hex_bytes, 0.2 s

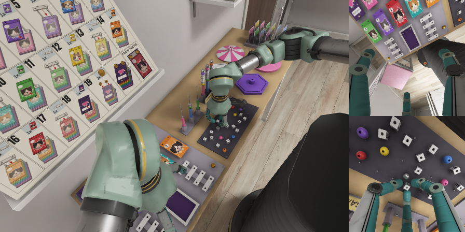R 98 684 486, 1 100 0, -60 0 -80, 21, tips 0 -19 146, 16 9 146, -16 9 147. L -91 442 110, 0 100 0, 60 0 80, 142, tips 0 82 147, 71 -41 147, -71 -41 147. Camera 699, -11 79 61, 99 14 0

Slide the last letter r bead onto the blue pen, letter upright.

800800800800800800DC48008138007ED7FA7FF8217ED7FF800800800800800800000800800800800800800800800800
